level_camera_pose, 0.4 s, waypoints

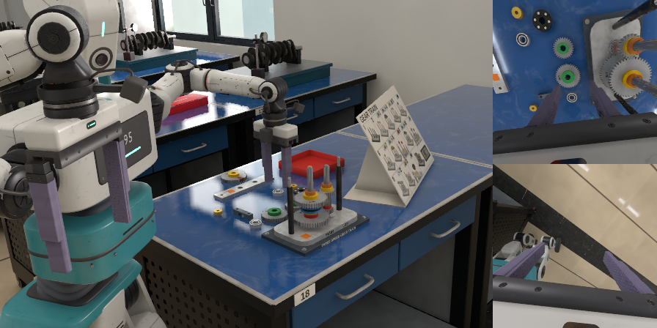R -220 333 675, 0 100 0, -34 0 -94, 128. L 50 607 1519, 0 100 0, 67 0 -74, 61. Base. Camera 731, -2 34 94, 100 6 0
R445583419500600500466500406128 L513652630500600500567500426061 B500500500

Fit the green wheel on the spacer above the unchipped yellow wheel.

L509668634500600500567500426061
